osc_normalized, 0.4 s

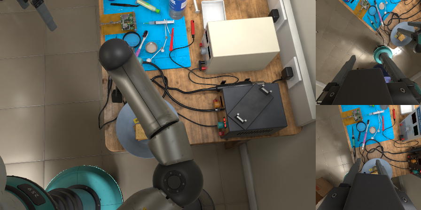R 468 51 219, 25 14 -96, 45 -89 -2, 46. L 390 249 384, 0 0 -100, 0 -100 0, 80. Camera 261 -209 984, 22 17 -96, 64 -77 1

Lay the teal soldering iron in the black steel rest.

[0.025, 0.416, -0.420, 0.013, -0.082, 0.128, -0.09, 0.000, 0.000, 0.000, 0.000, 0.000, 0.000, -1.00]
